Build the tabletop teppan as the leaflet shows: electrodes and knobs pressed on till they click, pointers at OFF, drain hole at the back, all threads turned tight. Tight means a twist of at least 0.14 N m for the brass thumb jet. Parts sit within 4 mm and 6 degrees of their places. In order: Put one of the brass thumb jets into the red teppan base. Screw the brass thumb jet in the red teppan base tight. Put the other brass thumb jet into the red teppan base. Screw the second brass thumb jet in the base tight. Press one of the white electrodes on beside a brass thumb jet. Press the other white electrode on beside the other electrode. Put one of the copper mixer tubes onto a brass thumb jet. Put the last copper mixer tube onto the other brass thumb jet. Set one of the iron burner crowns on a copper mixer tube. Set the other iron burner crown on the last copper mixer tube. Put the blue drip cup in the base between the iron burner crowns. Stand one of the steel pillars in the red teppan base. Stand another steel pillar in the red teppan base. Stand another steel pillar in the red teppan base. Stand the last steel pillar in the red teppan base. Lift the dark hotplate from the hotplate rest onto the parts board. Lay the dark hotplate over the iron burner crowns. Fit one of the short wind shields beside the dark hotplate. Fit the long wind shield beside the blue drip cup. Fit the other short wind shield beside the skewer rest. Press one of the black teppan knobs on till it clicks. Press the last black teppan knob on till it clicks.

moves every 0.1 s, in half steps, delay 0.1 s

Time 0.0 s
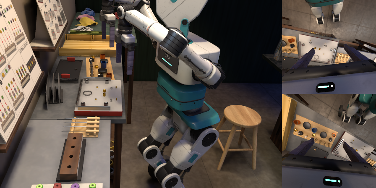C531 R461645641500600500542500409128e508596696 L490643553500600500542500409128e537587496

hold
R500496500 L500496500
R500484500e500484500 L500484500e500484500
R500468500e500468500 L500468500e500466500
R500456500e500458500 L500456500e500458500
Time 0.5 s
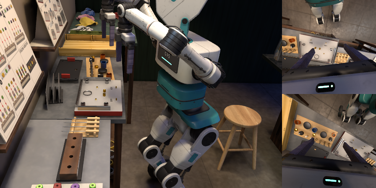C531 R461641641500600500542500409128e508592696 L490639553500600500542500409128e537584497

R500448500e500454497 L500448500e501456502
R500454500e502456499 L500454500e501458502
R500460500e502458499 L500460500e500460500
R500462500e500460500 L500462500e500462500
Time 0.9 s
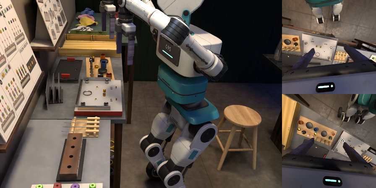C531 R461630641500600500542500409128e508583696 L490628553500600500542500409128e538574497

R500462500e500462500 L500462500e500462500
R500464500e498464501 L500464500e500462500
R500462500e498462501 L500462500e500462500
R500466500e498464501 L500466500e499462498
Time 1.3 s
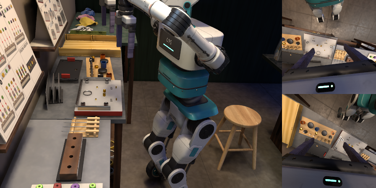C531 R461622641500600500542500409128e508574696 L490620553500600500542500409128e538565497

R500478500e498472504 L500480500e497470497
R500494500 L500494500
hold
hold
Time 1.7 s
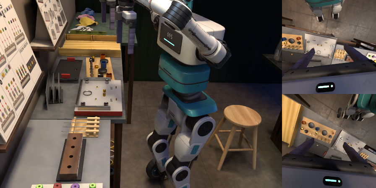C531 R461619641500600500542500409128e508571696 L490617553500600500542500409128e537562496

hold
hold
hold
L501500504503500500500
L503504513507498499500
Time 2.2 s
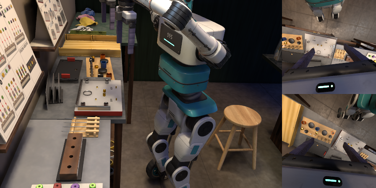C531 R461619641500600500542500409128e508571696 L490617554500600500542500409128e537562496

L506506523513498497500
L510506535519496495500e500506490
L515506544523494494500e501506489
L518504555529492492500e500512484
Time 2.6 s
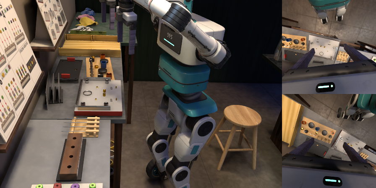C531 R461619641500600500542500409128e508571696 L491619560502599512545510411128e537563494

L521500565535490490500e499518480
L524492571541486487500e500520474
L527482576546484484500e500524472
L528472580548480480500e500526472
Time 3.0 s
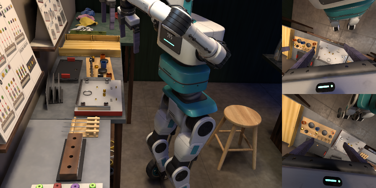C531 R461619641500600500542500409128e508571696 L497617577509589544556532424128e537568489

L527460581551476474500e502528470
L524444578555472469500e504532466
L518428570558470464500e504538463
L508416561559466458500e507538464
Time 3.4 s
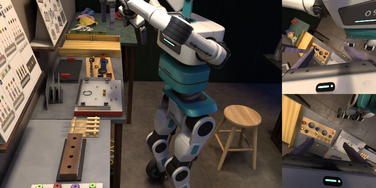C531 R461619641500600500542500409128e508571696 L502607592513566574575542449128e538574482

L495408548559462452500e508542463
L480400529559458445500e511546460
L461400509558456438500e516542462
L442406485559454432500e517546463
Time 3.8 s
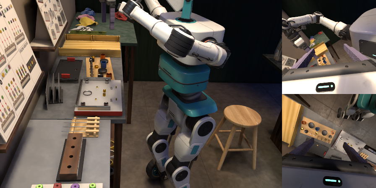C531 R461619641500600500542500409128e508571696 L499586601503523597598521492128e541583474

L424416463559452427500e520552461
L410434439557452421500e524548463
L400458416556454417500e528544465
L395484397558452412500
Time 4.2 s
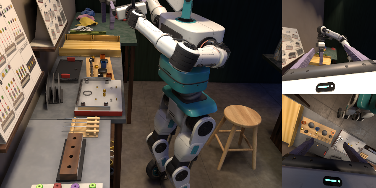C531 R461619641500600500542500409128e508571696 L479569588464485592583450525128e546592466

L395510379558452410500
L404538364560452408500
L416564354561450410500
L434588348561450413500
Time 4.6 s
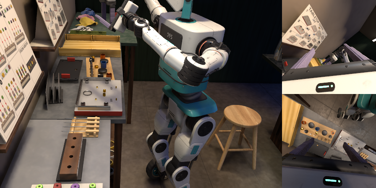C531 R461619641500600500542500409128e508571696 L460575563427487567529405513128e555601459

L456604340562448414500e550534476
L481616339562444417500e551532477
L506622341560442421500e551528480
L530624345556440426500e553524483
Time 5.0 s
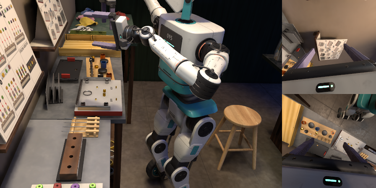C531 R461619641500600500542500409128e508571696 L453599527407519533470412465128e567609453

L553624355555438431500e557518485
L572614366552436437500e555512489
L588604376546434442500e552512491
L600594391541436446500e547510495
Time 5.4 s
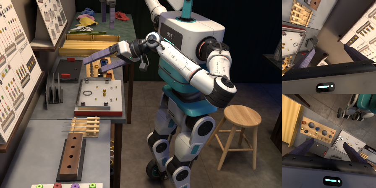C531 R461619641500600500542500409128e508571696 L466625496418557506464456418128e580613451

L607578406537440450500e546508496
L611566421531442455500e544504498
L610554435526446459500e538502500
L604542447521452462500
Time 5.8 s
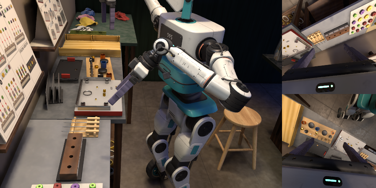C531 R461619641500600500542500409128e508571696 L491642477444583494497490401128e592614450

L597534458516456466500
L586524467513462472500
L575516476511468476500e522502502
L565510481508472478500
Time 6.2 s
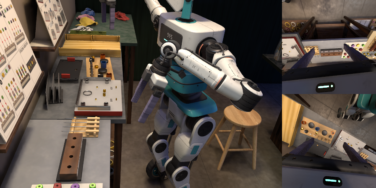C531 R461619641500600500542500409128e508571696 L512649469468594491527500404128e600613451

L551508487505480483500
L535504490503486488500
L523502494501492492500
L509502498500496497500
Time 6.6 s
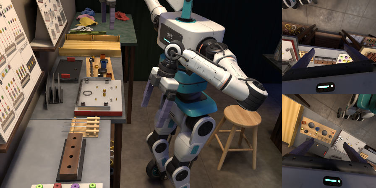C531 R461619641500600500542500409128e508571696 L522651466480598491541500409128e602613451

hold
L500500500
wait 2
B500500498
B500500493
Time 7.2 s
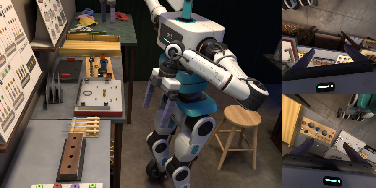C531 R461619641500600500542500409128e508570697 L523651466481598491542500409128e602613451

B500500486
B500500479
L498500501 B500500472
R501500502 B500500465
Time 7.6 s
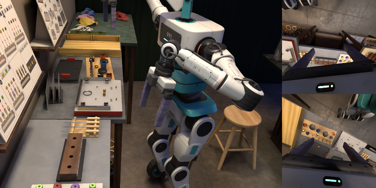C531 R464619647500600500537500407128e515570701 L517651469480598492537500407128e593613449

B500500459
B500500453
B500500447
L498500501 B500500442
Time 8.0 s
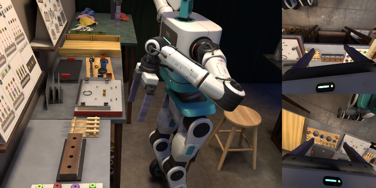C531 R473619661500600500524500403128e532571708 L501651478480598495525500403128e573613448

B500500437
R501500502 B500500433
B500500429
B500500426
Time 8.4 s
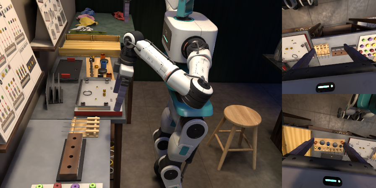C531 R490619681500600500504500400128e558571715 L481651496479598499505500400128e544613452

B500500423
B500500421
B500500420
B500500419
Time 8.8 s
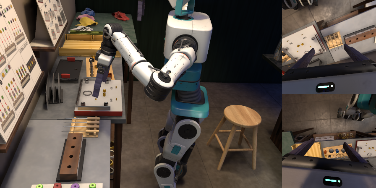C531 R515619699500600500480500402128e590571716 L461651521479598504480500402128e512613464

B500500418
B500500419
B500500420
B500500421
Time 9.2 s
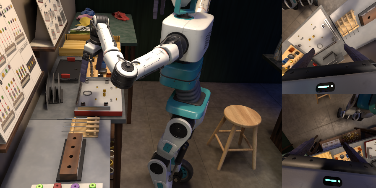C531 R545619711500600500456500410128e622571708 L448651553481598509456500410128e483613484

B500500423
B500500426
B500500429
R500500500 B500500433
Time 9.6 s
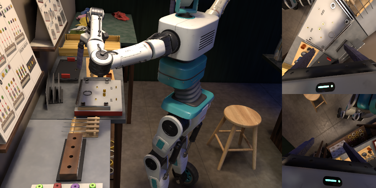C531 R575619715500600500436500423128e648571695 L444651584484598513436500423128e462613509

B500500437
B500500442
B500500447
B500500453
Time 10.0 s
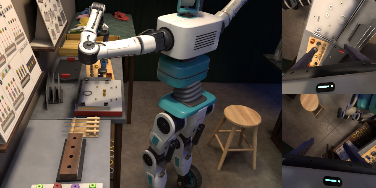C531 R599619713500600500423500437128e667571680 L445651609487598516423500436128e449613531

B500500459
R498500501 B500500465
L499500498 B500500472
B500500479
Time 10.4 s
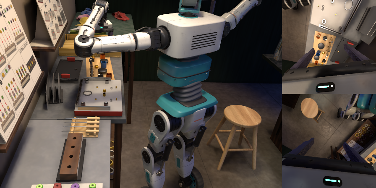C531 R614619709500600500416500446128e676571669 L449651625489598518416500446128e444613545

R499500498 B500500485
R497500500 L499500498 B500500492
hold
hold
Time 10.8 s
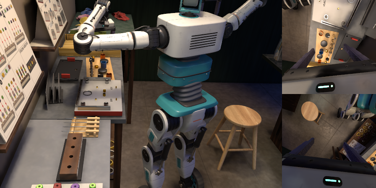C531 R619619707500600500414500450128e678571666 L450651629489598518414500450128e443613549

hold
hold
hold
R497500500
R492504499499504506500
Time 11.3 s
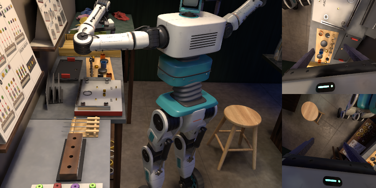C531 R618619708500600500414500450128e678570666 L450651629489598518414500450128e443613549

R485506497498508510500
R476508496497512515500e507508497
R465510495493516521500e509510495
R455512492492520525500e510514497
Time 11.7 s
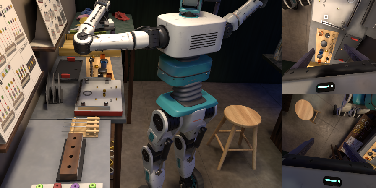C531 R613621706489599497410489458128e680572666 L450651629489598518414500449128e443613549

R447510491490524529500e513518497
R438504490486528534500e516524497
R430500490483532539500e517528496
R423492487475538543500e517530496
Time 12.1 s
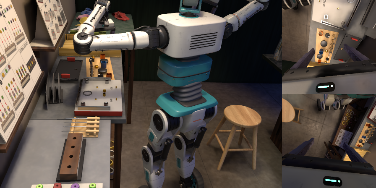C531 R599622704463593493409462480128e683577665 L450651629489598518414500449128e443613549

R419482488469542545500e517534499
R414472492464544547500e517538502
R412458496456546551500e517542502
R416446501447548553500e515546503
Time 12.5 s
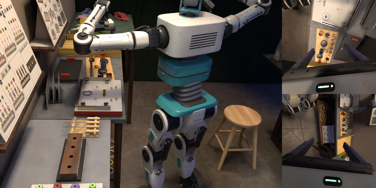C531 R580616702429570488430433525128e686584665 L450651629489598518414500450128e443613549

R421436507439548554500e514548504
R427428518431548555500
R436424529421546555500
R447424540412542553500e503554516
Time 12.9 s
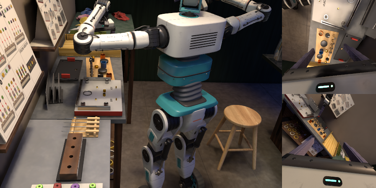C531 R564601706405529493477443579128e688595667 L450651629489598518414500450128e443612549

R460430553406540552500e498550517
R470442562399538550500e495546517
R478460569394534550500e492546522
R482484573388530549500e486548524
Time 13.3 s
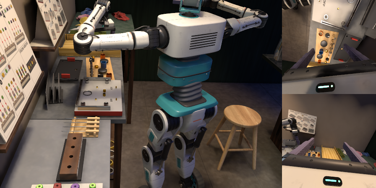C531 R557588719401493515513515598128e687605671 L450651629489598518414500449128e443613549

R483510575385526546500e483546529
R482538571385524541500e477542532
R478566559385522536500e475536533
R475590543386522530500e472534533
